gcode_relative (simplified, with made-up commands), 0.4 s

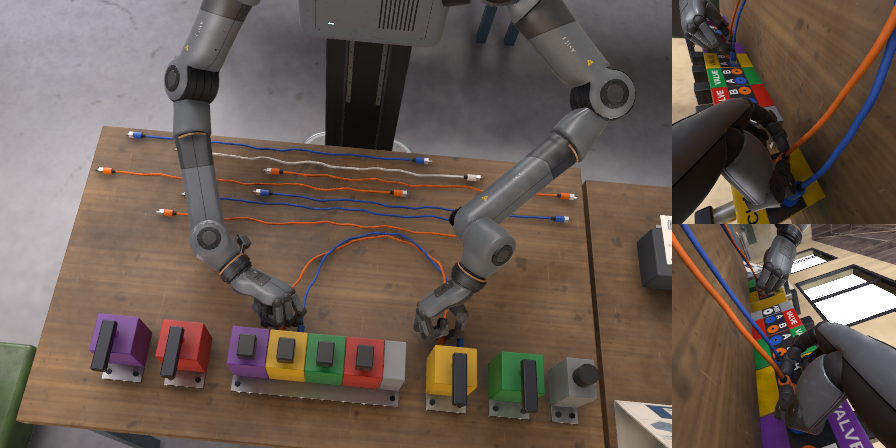R 665 -109 41, 66 30 -69, 11 87 49, 1, tips 15 33 107, 25 56 109, 6 45 63, -14 43 56. L 657 195 41, 68 24 -69, -17 97 17, 1, tips 17 -33 107, 25 -57 109, 6 -44 70, -13 -40 62. Base. Camera 992 -3 1234, -43 -2 -90, -10 99 2

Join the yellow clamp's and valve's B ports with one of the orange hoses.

T1 G91 G1 X0.0 Y0.0 Z0.0 A0.0 B0.0 C0.0 S0.3
T2 G91 G1 X1.2 Y-0.7 Z0.6 A0.0 B0.0 C0.0 S0.0
T2 M100 (thumb) 0.0 -2.8 -1.5
T2 M100 (index) -0.1 1.6 -2.1
T2 M100 (middle) 0.0 -0.1 -4.5
T2 M100 (ring) -0.1 -1.1 -3.3
